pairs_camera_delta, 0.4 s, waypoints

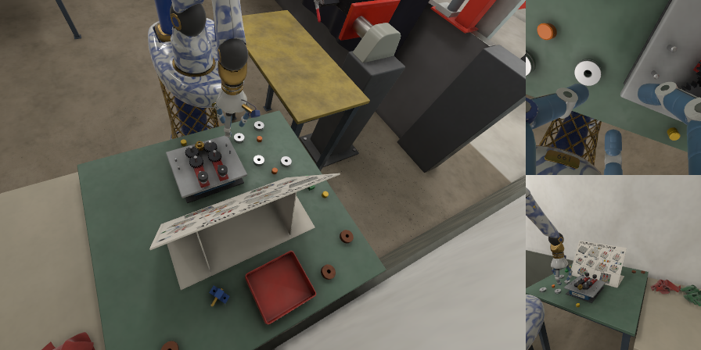R -104 -164 818, -12 52 84, -93 25 -29, 53, tips 0 -34 146, 30 17 147, -30 17 146. Base. Camera 725, 12 -51 -85

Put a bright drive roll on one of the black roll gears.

position x=+25 y=+0 z=+48 rotation rx=+1.0 ry=-3.3 rz=-5.8 grip=+1 thumb thumb_x=+0 thumb_y=+0 thumb_z=+0 index index_x=+0 index_y=+0 index_z=+0 middle middle_x=+0 middle_y=+0 middle_z=+0 | base forward=+0 left=+0 turn_left=+0.0
